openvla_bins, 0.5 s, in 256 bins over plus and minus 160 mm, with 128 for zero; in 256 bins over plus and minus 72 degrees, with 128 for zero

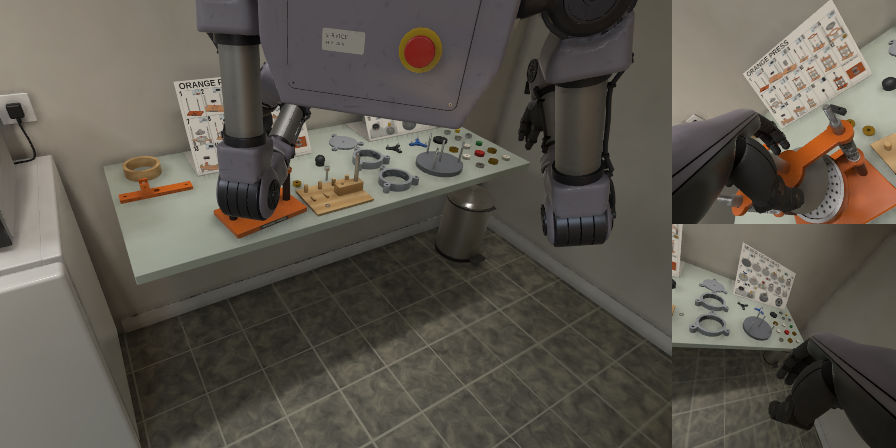R 461 -203 1009, -9 80 59, 17 -57 80, 31, tips 15 24 124, 22 69 125, 5 70 126, -11 40 66, -27 38 59. L -203 -211 1092, -8 82 57, 63 48 -60, 55, tips 14 -10 124, 23 -80 125, 5 -81 126, -12 -42 57, -28 -40 52. Base. Camera 1479, 6 -81 -58

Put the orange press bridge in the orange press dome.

132 134 153 127 136 134 119 128 121 128 129 136 128 128 135 128 128 128 128 128 128 128 129 114 119 128 128 128 159 129 127 128 128 127 128 128 128 128 128 129 132 128 129 131 128 128 128
